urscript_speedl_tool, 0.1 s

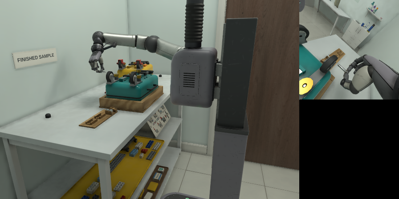R -257 213 1108, 19 98 -7, -32 0 -95, 4, tips 16 26 90, 16 48 91, 6 38 53, -8 36 46. Base. Camera 1153, 0 31 95, 100 1 0

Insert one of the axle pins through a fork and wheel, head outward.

speedl(in_tool([0.002, 0.000, 0.013, 0.00, 0.00, 0.00]), a=5)
rq_move(255)
set_thumb([0.000, 0.000, 0.000])
set_index([0.000, 0.000, 0.000])
set_middle([0.000, 0.000, 0.000])
set_ring([0.000, 0.000, 0.000])
set_base([0.000, 0.000, 0.00])
